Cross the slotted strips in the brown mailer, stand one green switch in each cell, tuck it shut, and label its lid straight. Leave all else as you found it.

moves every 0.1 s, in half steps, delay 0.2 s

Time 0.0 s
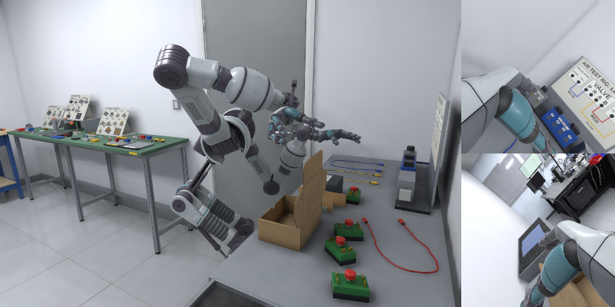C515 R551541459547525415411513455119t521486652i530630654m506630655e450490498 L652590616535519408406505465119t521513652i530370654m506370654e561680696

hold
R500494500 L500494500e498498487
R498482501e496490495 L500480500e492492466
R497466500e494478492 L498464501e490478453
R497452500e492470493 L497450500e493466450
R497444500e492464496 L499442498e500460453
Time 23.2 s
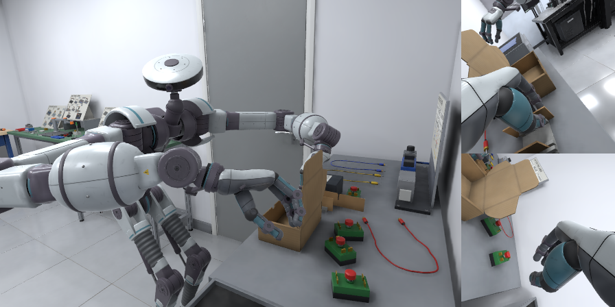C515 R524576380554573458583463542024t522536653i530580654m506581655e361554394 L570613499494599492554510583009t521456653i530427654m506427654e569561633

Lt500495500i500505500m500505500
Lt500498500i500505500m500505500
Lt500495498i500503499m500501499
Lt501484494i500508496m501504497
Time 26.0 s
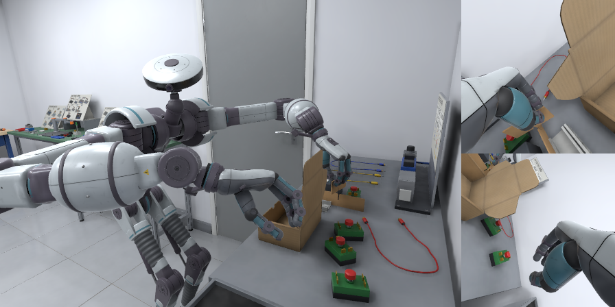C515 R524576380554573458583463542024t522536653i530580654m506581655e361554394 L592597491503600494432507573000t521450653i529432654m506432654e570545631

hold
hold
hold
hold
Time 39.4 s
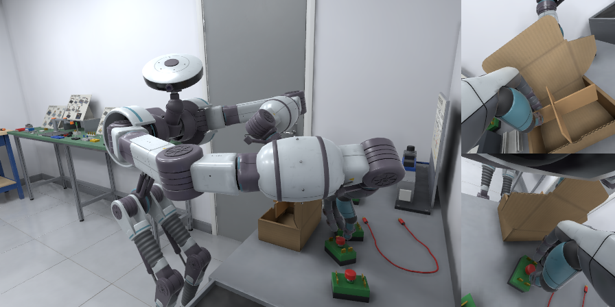C515 R570602417513599504475500597024t522536653i530580654m506581655e467555411 L550593469508599494416510554000t519452652i527435654m505434654e573534591

hold
hold
hold
L506500495496498501500t508478492i502515494m501509496
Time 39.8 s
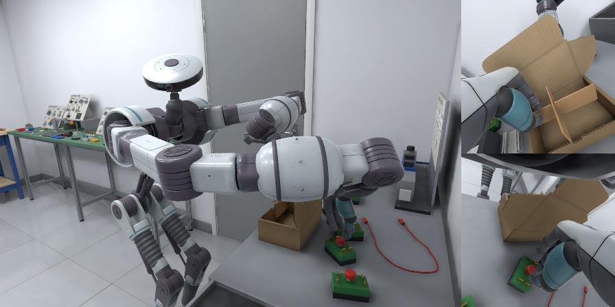C515 R570602417513599504475500597024t522536653i530580654m506581655e467555411 L550593469508599494416510554000t519452652i527435654m505434654e573534591

R500502500 L512502489493494500500t507480493i502514494m501508496
R498510504500502500500 L513508490491494502500t507481494i501512495
R496516508 L508512491493496500500t506482494m501507497
R498522507500502500500 L506522495t506483494i499510496
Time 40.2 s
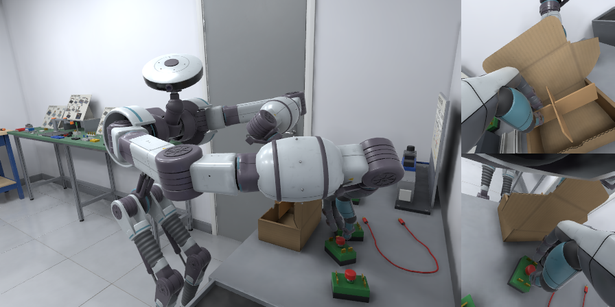C515 R570603418513599504475500597024t522536653i530580654m506581655e467555411 L551594467508599491415512551000t520452652i530436655m505434654e573535591

R500524503 L503532498497498500500m501506497e502514499
R500524500 L500546500t506484495e501520494
R500520500 L500554500e502524496
R500516500 L500552500t506485495
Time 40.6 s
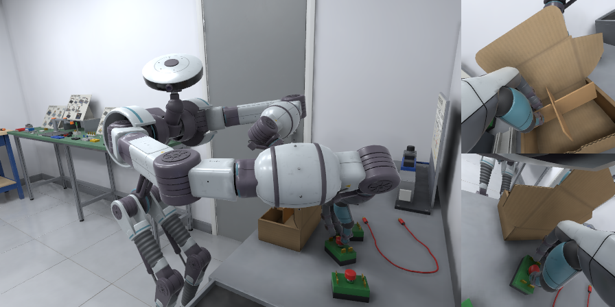C515 R569608419513599503476500597024t522536653i530580654m506581655e466558410 L553599466508599488414513549000t520452653i529435655m506434655e574539591

R500512500 L500548500i500510496
R500508500 L498538501
Rt500499501i500500501m500498500 L500530500t504488496i500508497m500504498
Ri500497501m500494500 L500518500t501496499i499503499m500502499
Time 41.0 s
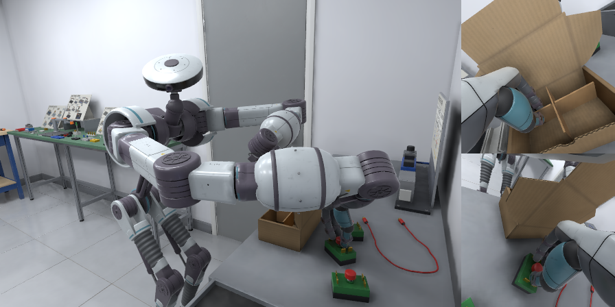C515 R569610419514599503476500597023t521536653i530579654m506581655e466559410 L552610466508599488414513549000t521453653i530435655m506434655e574545590

Ri500496500 Lt500501500i499500500m500499500
Rt500498500i500494500m500494500 Li499499500
Ri500494500m500494500 Lt500501500m500499500
Ri500495500m500494500 L502500499i500499500m500499500
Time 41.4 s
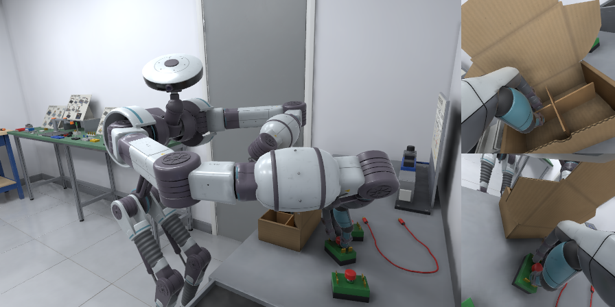C515 R569610419514599503476500597018t521537653i530576655m506575655e466559410 L552613466508599488414513549000t520454653i529434655m506433655e574547590

Ri500500499m500497499 Lt501503500i500497500m500497500
Rt501506499i500496498 Lt501507500i501491500m500492500
Rt501513497i500492497m500498498 Lt501508500i501490500m500491500
Rt502518496i500488497m500495498 Lt501505500
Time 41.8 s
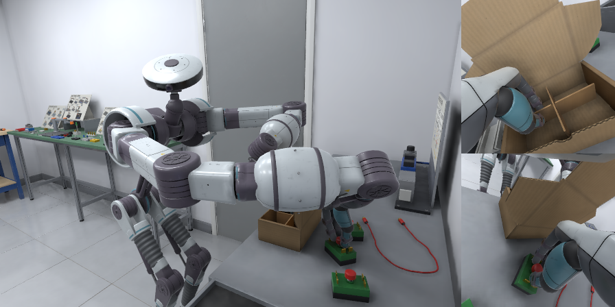C515 R569610419514599503476500597016t521535653i530573655m506571655e466560410 L552613466508599488414513549005t520456653i529432655m506431655e574547590

Rt502516496 Lt500501500i500497500
Ri499489496m501494497 Lt500499500
R500502500 L500496500t500499500
R499486498 L500478500e500478503
